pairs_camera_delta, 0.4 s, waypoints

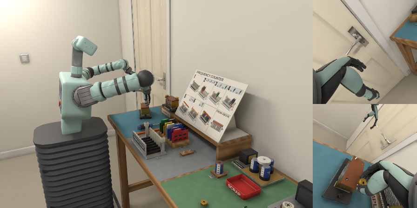R -64 -4 1683, 3 94 33, 20 -33 92, 17, tips 13 23 104, 18 51 105, 3 54 105. L -175 -173 2042, 3 94 33, -91 16 -38, 66, tips 13 0 104, 18 -78 105, 3 -79 106. Base. Camera 658, -2 -94 -33

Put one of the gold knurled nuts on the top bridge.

R: position x=+0 y=+5 z=+1 grip=-15 thumb thumb_x=+1 thumb_y=+16 thumb_z=-5 index index_x=-1 index_y=-11 index_z=-4 middle middle_x=+1 middle_y=-7 middle_z=-3 | L: position x=+0 y=+0 z=+0 rotation rx=+0.0 ry=+0.0 rz=+0.0 thumb thumb_x=+0 thumb_y=+0 thumb_z=+0 index index_x=+0 index_y=+1 index_z=+0 middle middle_x=+0 middle_y=+0 middle_z=+0 | base forward=+0 left=+0 turn_left=+0.0
